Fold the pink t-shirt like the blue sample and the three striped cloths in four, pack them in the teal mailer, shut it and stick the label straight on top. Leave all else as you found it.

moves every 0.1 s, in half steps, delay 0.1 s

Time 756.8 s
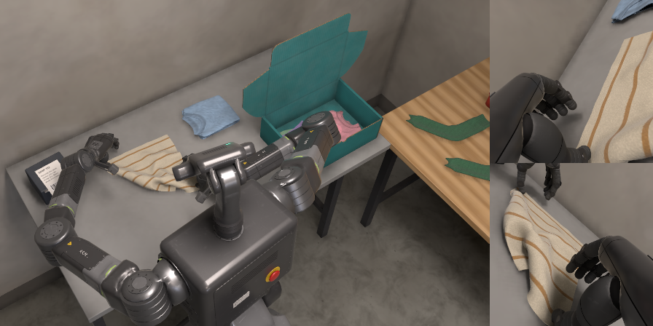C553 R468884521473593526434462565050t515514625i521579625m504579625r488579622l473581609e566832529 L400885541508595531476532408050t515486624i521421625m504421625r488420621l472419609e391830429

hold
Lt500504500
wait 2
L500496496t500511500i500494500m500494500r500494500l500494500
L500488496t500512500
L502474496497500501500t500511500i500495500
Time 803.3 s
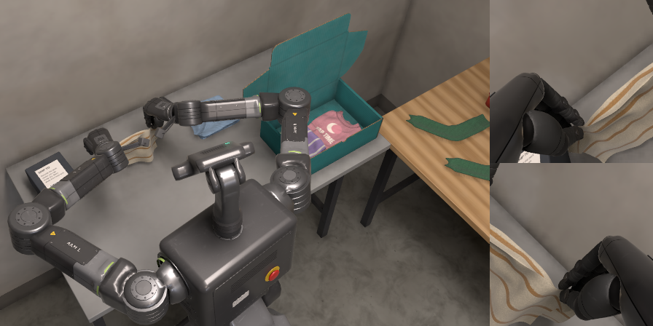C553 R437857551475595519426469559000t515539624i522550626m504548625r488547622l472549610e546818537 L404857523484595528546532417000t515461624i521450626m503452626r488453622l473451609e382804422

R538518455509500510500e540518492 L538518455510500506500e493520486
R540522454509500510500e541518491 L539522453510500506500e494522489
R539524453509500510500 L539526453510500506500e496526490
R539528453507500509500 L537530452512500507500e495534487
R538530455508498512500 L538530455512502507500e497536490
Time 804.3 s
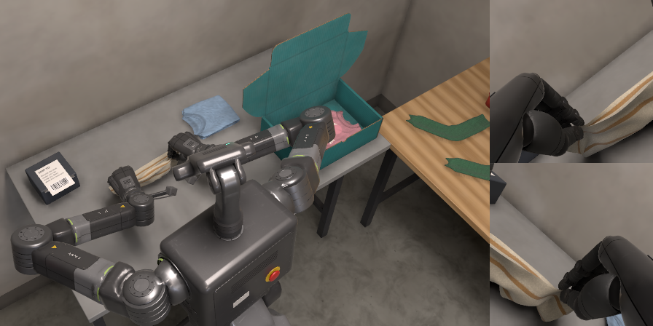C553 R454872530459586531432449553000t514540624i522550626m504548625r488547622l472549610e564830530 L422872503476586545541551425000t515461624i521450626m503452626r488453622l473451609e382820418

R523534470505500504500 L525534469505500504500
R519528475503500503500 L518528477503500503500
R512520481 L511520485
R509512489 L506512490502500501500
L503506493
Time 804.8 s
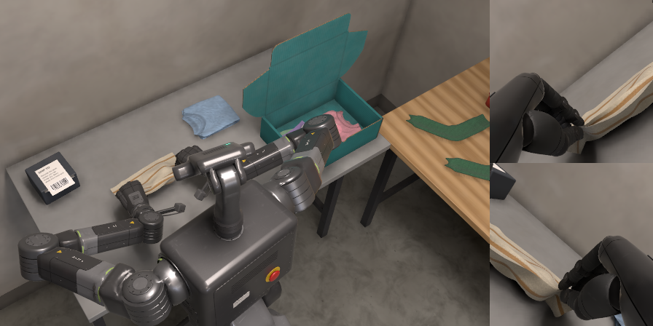C553 R459879525457584533434446552000t514540624i522550626m504548625r488547622l472549610e567834528 L426878498474584548540554426000t515461624i521450626m503452626r488453622l473451609e383827418

hold
hold
R498498499502500501500
hold
R499498497
hold
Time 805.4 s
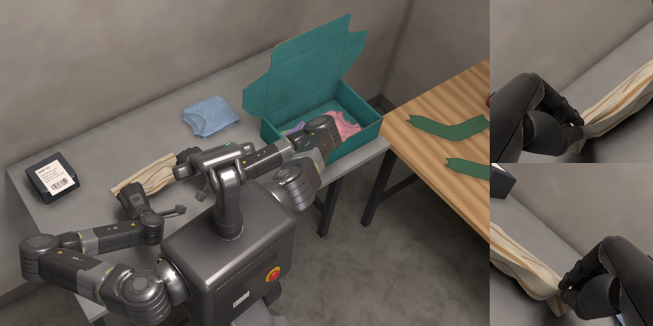C553 R459879525457584533434446551000t514540624i522550626m504548625r488547622l472549610e567835527 L426879498474584548540554426000t515461624i521450626m504452626r488453622l473451609e383828417

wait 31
R502500496498500499500 L502500496498500499500
R504504495497498497500 L502504494497500497500
R507508492496498494500 L506508491493500495500e499494502
R509512489495498491500 L508512486491502494500e499494502
R511514485493498491500 L511514485489502495500
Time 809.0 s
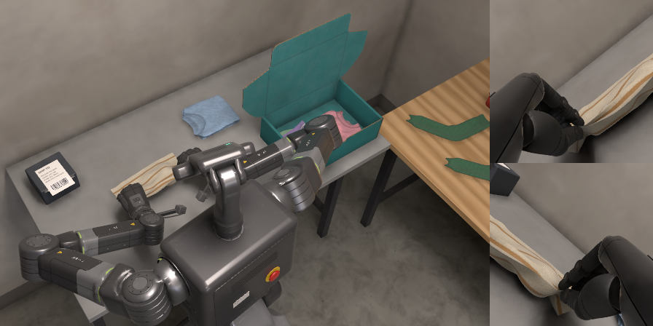C553 R460880524460586531431449552000t514540624i522550626m504548625r488547622l472549610e567834527 L427880497476586545541551424000t515461624i521450626m503452626r488453622l473451609e383827418

R510514487491498490500 L511516485490502494500
R508510490493498491500 L506510490491502494500
R505506493 L503506493
R502504494499500497500 L502502494496500498500
R502500496
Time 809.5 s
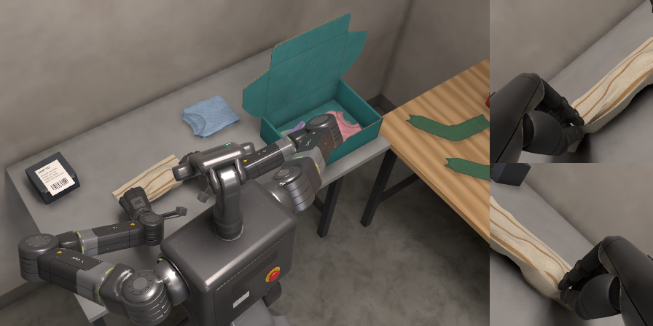C553 R462883522464590526428456554000t514540624i522550626m504548625r488547622l472549610e568833528 L429883494479590539541544420000t515461624i521450626m503452626r488453622l473451609e383827417

hold
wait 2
Rt507540476i496475487m501489494r499502500l500502500 Lt507457474i496526486m502512493r499499500l499499500
R499500497499500497500t504521489i498491495m500503498r499512501l498510501 L499500497498500499500t504476489i499508496m501498498r499490501l498493501
R502500496496500494500t501492499i499515500m499520501r499523501l498523501 L501500498494500498500t501507499i500485501m500482500r499479502l498479502
R502500494494500493500t501476501i500526501m499524501r500528500l500528499 L502500496493500495500t500523501i500472501m500469502r500470501l500472500
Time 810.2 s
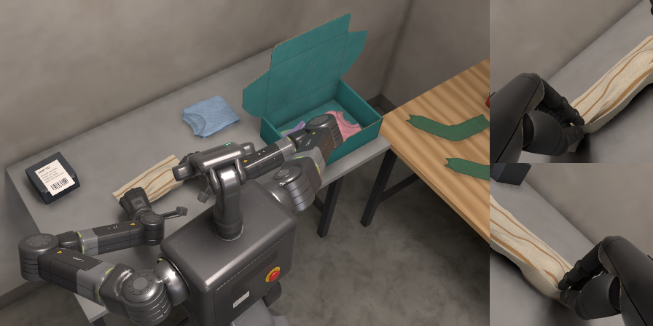C553 R462884522466591525427458554000t514541622i521554626m504555625r487558623l471560611e567833528 L429884494480591537542542420000t515459623i522446626m504446625r487442623l471442611e383827418

R502500494493500491500t501471502i500526499m500520500 L502500494491500494500t500529501i498476499m500474500r501479499
R502500494494500489500t500480501i500516499m500514499r501510499l502510499 L503500493488500493500t499520500i499484498m501486499
R503498493492500488500t500494500i500505499m500507500 L504500495486500492500t500507500i500495499l501495499
R503496493492500488500 L504498495486500492500t500501500i500499500
R503496493490500487500r500501500 L505496493486500492500t500499500e498482506
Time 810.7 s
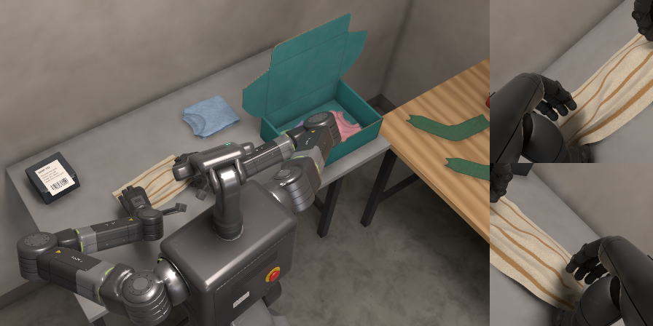C553 R463884521474595519424468557049t515515624i521579625m504578625r488578622l473580610e566831529 L430884493485595528544532416050t515486624i521421625m504421625r488421622l472419609e383825418

R504494491491498485500 L506494491486500492500i500501500m500501500e498480506
R506492491491498485500 L507492492486502492500
R506488491490498487500e492478510 L506490491486504492500
R504486495492498488500 L505486493487504495500
R502484496494496489500 L502484496489504495500
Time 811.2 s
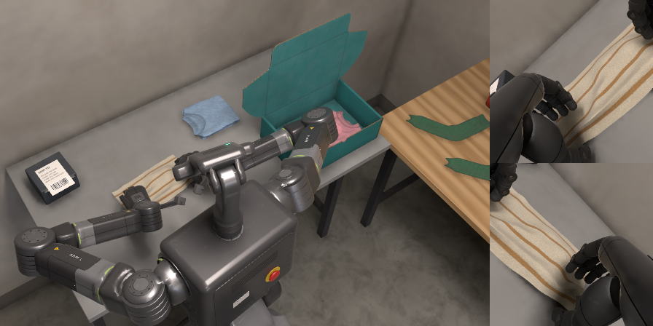C553 R465883519484598511421480558048t515515624i521579625m504578626r488579622l473580610e564827531 L432883491491598518544520412048t515485624i521422625m504422625r488421622l472419609e382821418

R498480499494492489500 L500480500489506495500
R496476500493490491500 L496476500490508494500
R495470502495488491500 L495470502491512494500
R495468502496488494500 L494468504493514495500
R494468504498488495500 L494470504494512498500
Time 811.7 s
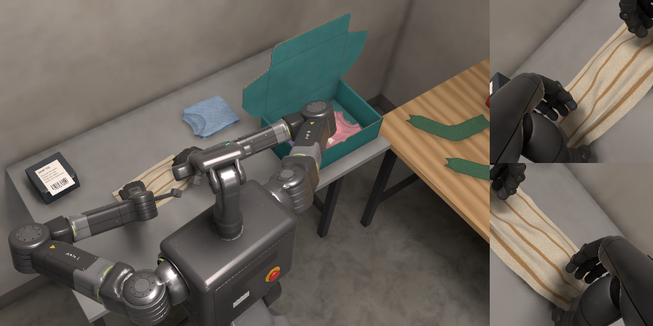C553 R464877519492600505415490551048t515515624i521579625m504578626r488579622l473580610e563822533 L431877491496600509537510408048t515485624i521422625m504422625r488421622l472419609e380814417

R494474504498490495500 L494474504496510498500e497468497
R497480503499492497500 L497480503498508499500e497476497
R497486501498494499500 L497486501498506499500
hold
hold
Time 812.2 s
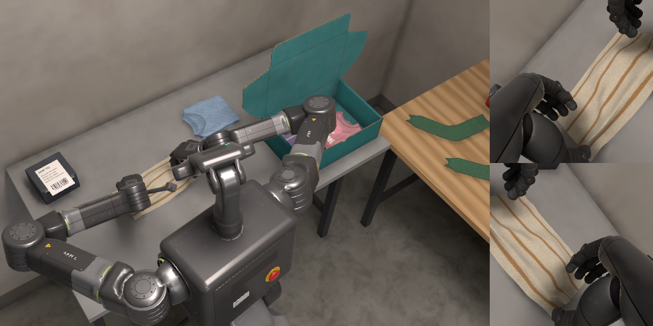C553 R464873520493600503412493546048t515515624i521579625m504578626r488579622l473580610e563819533 L431873492498600507532507405048t515485624i521422625m504422625r488421622l472419609e379809416

hold
L498498499500502500500
R500498496501496498500 L497498503500506500500
R497498492501492498500 L492496510500510500500
R496498490500488500500 L489494517500514500500
R495498487500484500500 L484494524500520500500
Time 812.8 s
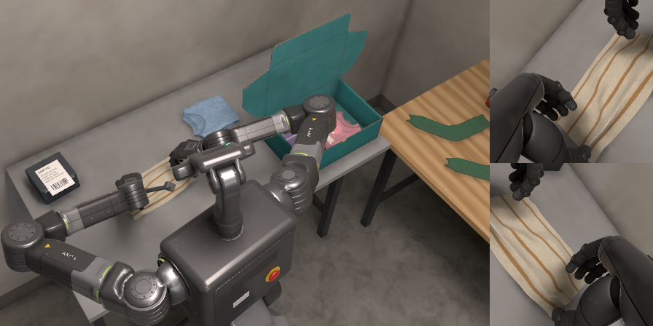C553 R463873519494600503409493542048t515515624i521579625m504578626r488579622l473580610e563819533 L429873494498600506526507404048t515485624i521422625m504422625r488421622l472419609e379808415

R493498486500480500500 L483494530500526500500
R492498484500476500500 L483494532500530500500
R490500483500472500500 L484494534500532500500
R490500483501470498500 L483494536500532500500e503476508
R488500482501472498500 L487494536500532500500e505474513
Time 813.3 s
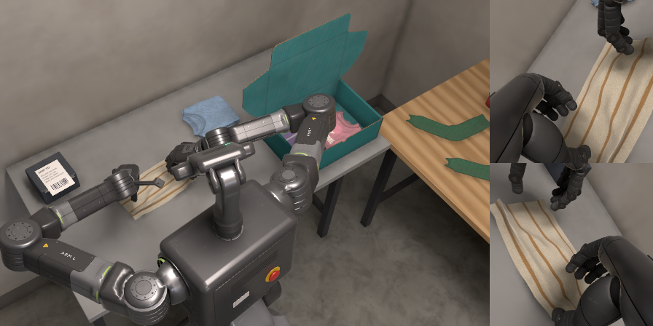C553 R461874516494600501403494525048t515515624i521579625m504578626r488579622l473580610e562818534 L426872502499600506504506400048t515485624i521422625m504422625r488421622l472419609e379805415

R488498482500472500500 L489496532500532500500e505478513
R488500482500470500500e487488505 L492496529501532498500e508482516
R488500482500470500500 L496498524500532500500
R488500482501470498500 L499496523500532500500
R485502483501468498500 L502500520500532500500
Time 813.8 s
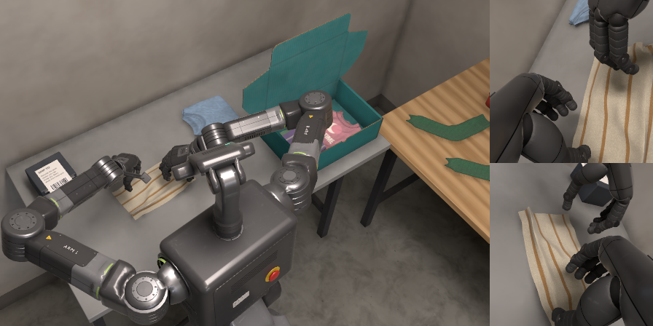C553 R458874513495600500400495500048t515515624i521579625m504578626r488579622l473580610e559816535 L424872510501600505477505403048t515485624i521422625m504422625r488421622l472419609e381800419

R483504482501466498500 L506500522500532500500
R482504482501462498500 L511504522499534502500
R480506479501460498500 L514508523497538501500
R479506478501458498500 L516512524497538501500
R479508478501458498500 L519514523499538502500
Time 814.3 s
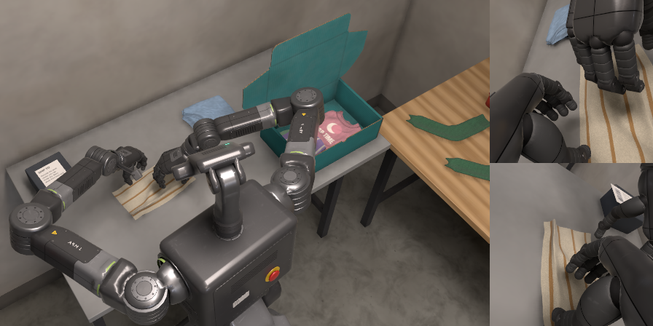C553 R453876508497600499406497466048t515515624i521579625m504578626r488579622l473580610e551816537 L427874517502600502447503415048t515485624i521422625m504422625r488421622l472419609e384806426

R480510481501460498500 L520516521499536502500
R482512482501462498500 L520516521499534502500
R485512483502468496500 L518518518499528502500e529528535
R486512486501474498500 L515520515499524502500e527522530
R489514489501480498500 L510520508499516502500
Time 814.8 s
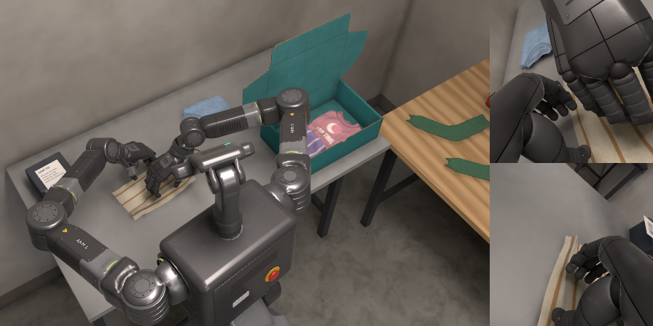C553 R449879505499600499419499442048t515515624i521579625m504578626r488579622l473580610e542818538 L431878521501600501428502430048t515485624i521422625m504422625r488421622l472419609e391815434

R494516493500488500500 L505522504500510500500
R497516497502494501500 L502518501
R499520497 L501520498500502500500
R502522496e492502499 L502522496
R502522496e492502499 L501522498
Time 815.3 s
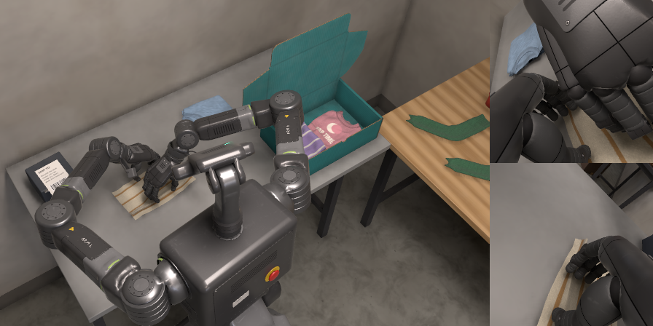C553 R448884504499600500424499435048t515515624i521579625m504578626r488579622l473580610e539821537 L432884523501600500424501435048t515485624i521422625m504422625r488421622l472419609e393819436

R499518497e496506498 L501520498
R499516497 L501516498
R499510497 L499508497
R501504498 L499504497
R501504498
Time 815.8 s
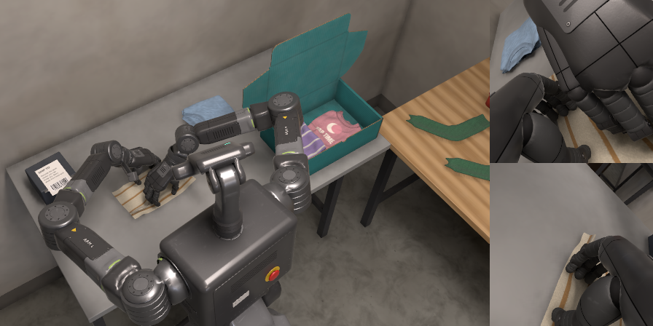C553 R448887504499600500424499435048t515515624i521579625m504578625r488579622l473580610e539822537 L432887523501600500424501435048t515485624i521422625m504422625r488421622l472419609e394821436

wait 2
Rt499501500
R501506498 L499504497
L499506497
Rm501501500
Lt500499501
Lm499499500
Rm500501500
hold
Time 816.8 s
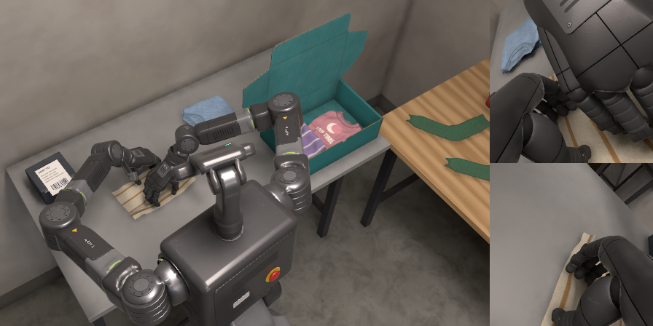C553 R448887504499600500424500435049t515515624i521579625m504578625r488579622l473580610e538822537 L432887523500600500424500435048t515485625i521422625m504421625r488421622l472419609e394821436

Rt499502500
Rt500505500i500495500m500496500r500495500l500497500 Lt500494500i500505500m500505500r500505500l500505500
hold
Ri500495500m500495500r500495500 Li500505500m501505500r500505500l500505500
Rt500504500i500495500m500496500r500494500l500497500 Lt500494499i500505500m500505500r500505500l500505500
Rt500504500i500495500m500496500r500494500 Lt500494499i500505500m500505500r500505500l500505500
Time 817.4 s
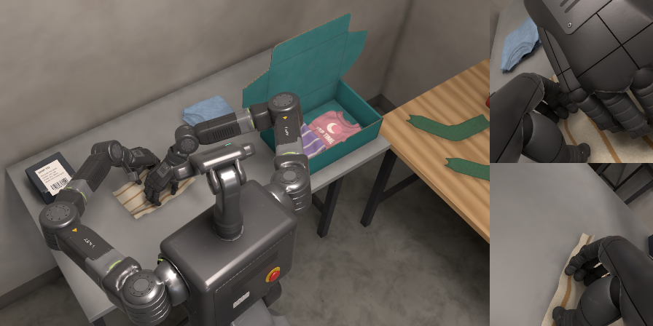C553 R448887504499600500424500435041t515517624i521573625m504573625r488572622l473577610e538822537 L432887523500600500424500435039t515482625i521428625m504428625r488428622l472425609e394821436

Rt500505500i500495500m500496500r500494500l500497500 Li500505500m500505500r500505500l500505500
Ri500495500m500496500r500494500l500497500 Lt500496500i500505500m500505500r500505500l500505500
R501508498t500505500i500495500m500496500r500494500l500496500 Lt500496500i500505500m500505500r500505500l500505500
Rt500505500i500495500m500496500r500494500 Lt500496500i500505500m500505500r500505500l500505500
Rt500505500i500495500m500496500r500494500l500496500 Lt500495500i500505500m500505500r500505500l500505500
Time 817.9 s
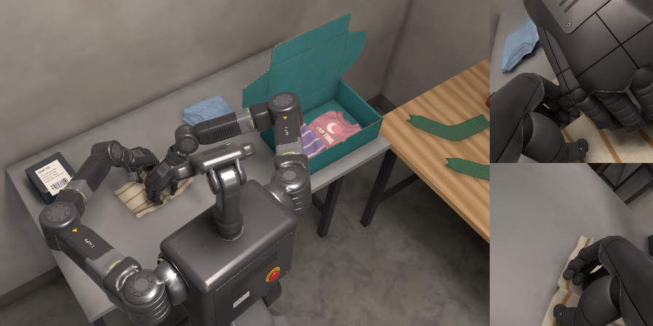C553 R448887504499600500424500435030t515521624i521566625m504567625r488562622l473572610e538822537 L432887523501600501424501435026t515476624i521435625m504436625r488436622l472434609e394821436

Rt500506500i500495500m500496500r500494500l500495500 Lt500495500i500505500m500505500r500505500l500505500
Rt500506500i500495500m500496500r500494500l500495500 Lt500495500i500505500m500505500r500505500l500505500
Rt500506500i500495500m500496500r500494500l500494500 Lt500495500i500505500m500505500r500506500l501506500
Rt500506500i500494500m500496500r500494499l500494500 Lt500495500i500505500m500505500r500506500l501506500
Rt501507500i500494500m500496500r500494499l500494500 Lt500495500i500506500m500505500r500506500l500506500
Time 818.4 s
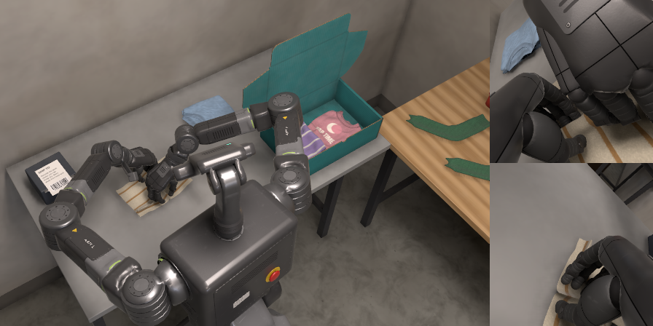C553 R448887504499600500424499435016t514527625i521557626m504559625r487552622l472562610e538822537 L432887523501600501424501435011t514470624i521443626m504444625r488445622l473443609e394821436

Rt501507500i500494500m500496501r500494500l500494499 Lt501494500i500506500m500505500r500506500l500505500
Rt501507500i500494500m500496501l500494499 Lt501494500i500506500m500505500r500506500l500505500
Rt500507500i500493499m500495500l500494500 Lt500493500i500507499m500506500r500505499l500505500
Rt500508499i500493498m500494499 Li500506498m500506499
Rt500503499m500494499l500495500 Lt501487496i499508497m501504498
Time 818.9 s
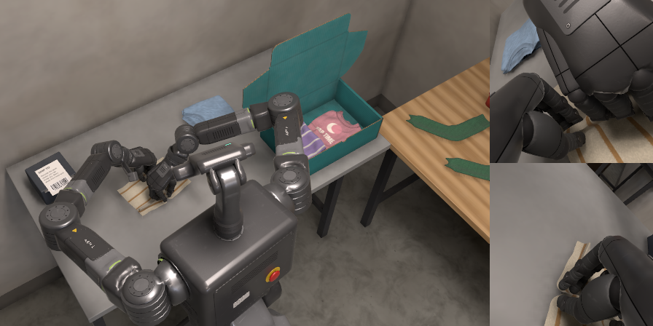C553 R448887504499600500424499435003t514533625i522549625m504554626r487547622l472554609e538822537 L432887523501600501424501435003t514467626i521450625m504450626r488453621l472450610e394821436

Rm500494499l500495500 Lt504468487i498516493m501509495
Rm500495500 Lt507453474i497523487m502514492
Rt501511497i499497499m500498499 Lt508450471i497525486m501515492
Rt504529489i498488494m500495496 L497508497
Rt506543477i497480489m501491493
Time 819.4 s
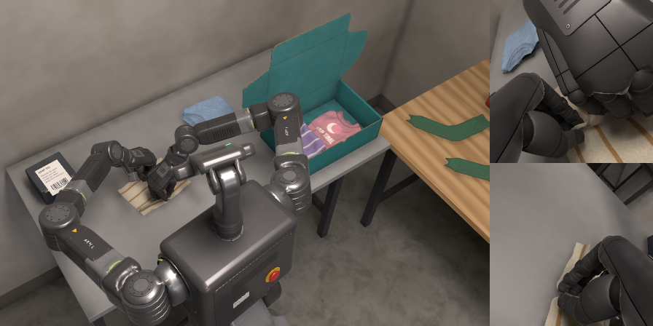C553 R448887504499600500424499435000t514534624i522548625m504550625r487547622l472549609e538822537 L432887523501600501424501435000t514464625i521450625m505450626r488453621l472451609e394821436

Rt507546473i496477487m501488493
hold
hold
Ri496476486
Rt508544473i496475486m500486493
hold
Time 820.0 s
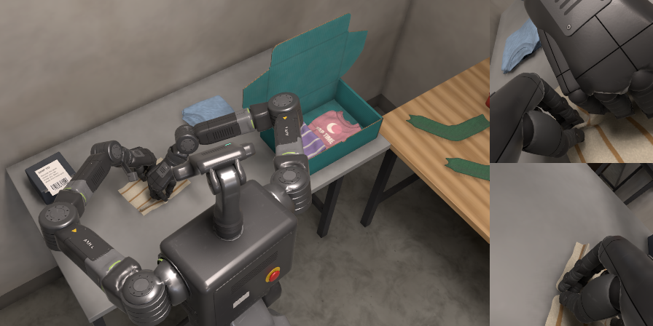C553 R448887504499600500424499435000t514537624i522548625m505551625r487547622l472549609e538822537 L432887523501600501424501435000t515464625i521450625m505450626r488453621l472451609e394821436

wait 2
R505504498 L499506497
R505502498 L499504497
R505496498 L499498497
R503488497 L500490496
R503480497 L499480497
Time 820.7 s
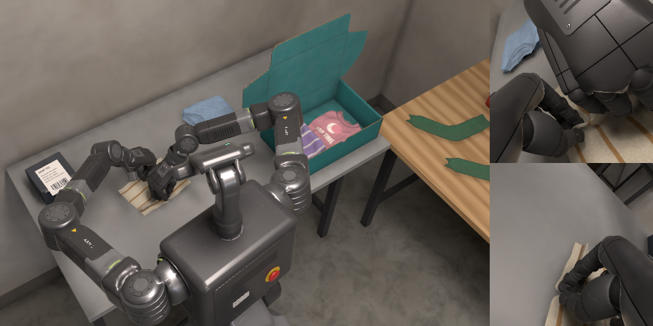C553 R448886504499600500424499435000t514537624i522548625m508551625r487547622l472549609e539822537 L432886523501600500424501435000t515464625i521450626m505450626r488453621l472451609e394821436

R502474496 L499472497
R502468496 L499468497
R502468496 L500470496
R499470497 L499470497
R499472497 L499470497e496478498
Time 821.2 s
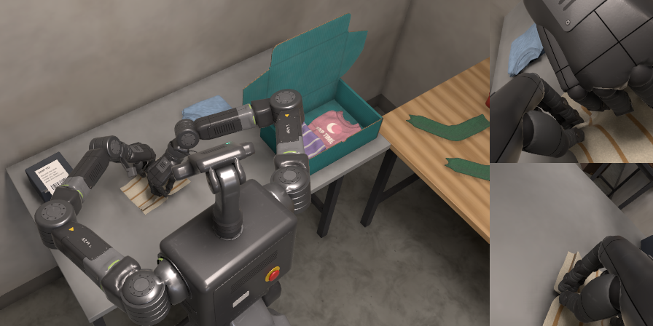C553 R448880504499600500424499435000t514537624i522548625m508551625r487548622l472549609e540819537 L432880523501600500424501435000t515464625i521450626m505450626r488453621l472451609e392817435

R499474497 L499472497
R501478498 L501478498
R502484496 L501486498
R501490498 L501490498
hold
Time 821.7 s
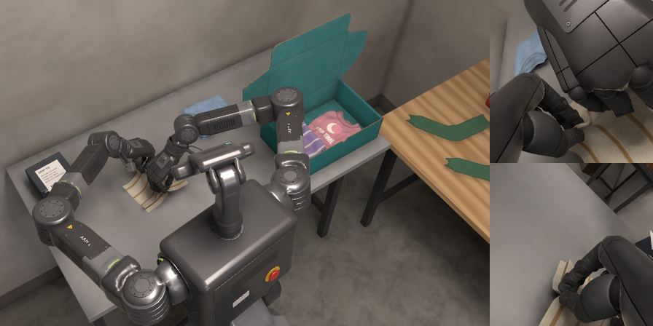C553 R448876504499600500424499435000t514537624i522548625m508551625r487548622l472549609e540817538 L432876523501600500424501435000t515464625i521450626m505450626r488453621l472451609e392814435

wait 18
Li496528485m500516492
hold
Lt507452471m500516491
Lt508451471
hold
hold
hold
Lt508451470
hold
hold
hold
hold
hold
hold
R500494496 L499494497
R500490496 L499490497
R502484496 L499484497
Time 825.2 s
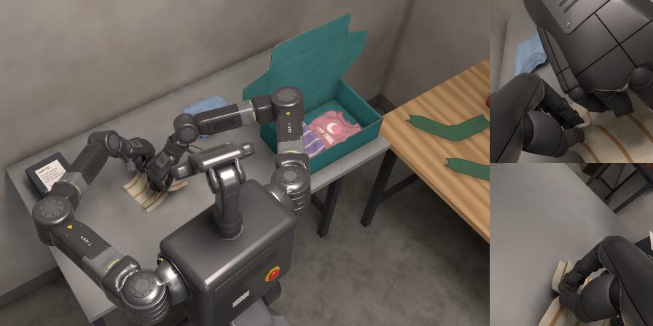C553 R448875504499600500424499435000t514537624i522548625m508551625r487548622l472549609e540817538 L432875523501600500424501435000t515464625i522450625m505451627r488453621l472451609e392814435

R501478498 L500478496
R501468498 L499468497
R499462497 L499462497
R500460496e495476502 L501458498
R500460496 L502460496
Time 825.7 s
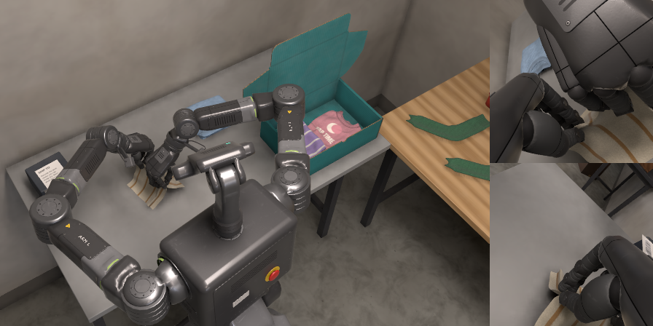C553 R448868504499600500424499435000t514537624i522548625m508551625r487548622l472549609e540813538 L432868523501600500424501435000t515464625i522450625m505451627r488453621l472451609e391810435

R499458497 L499458497
R501458498 L499458497e499474497
R502460496 L501458498
R500460496 L501460498
R500466496 L502466496
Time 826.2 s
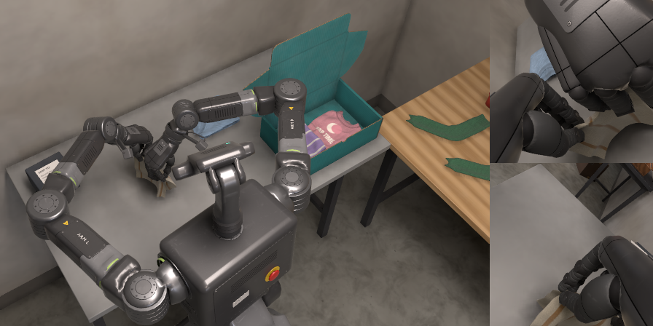C553 R448859504499600500424499435000t514537624i522548625m508551625r487548622l472549609e540809538 L432859523501600500424501435000t515464625i522450626m505451627r488453621l472451609e391805435

R499472497 L499472497
R501480498 L499480497
R501486498 L499486497
hold
hold
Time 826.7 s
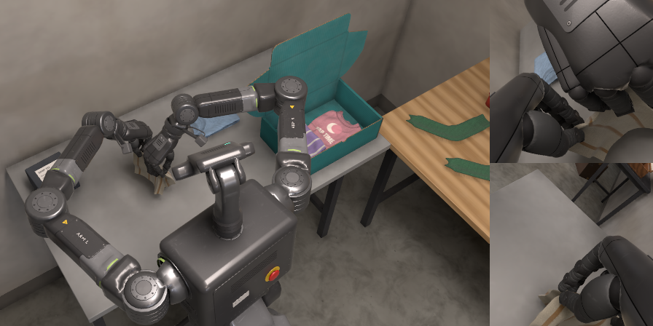C553 R448854504499600500424499435000t514537624i522548625m508551625r487548622l472549609e540807539 L432854523501600500424501435000t515464625i522450626m505451627r488453621l472451609e391803434

hold
hold
hold
hold
hold
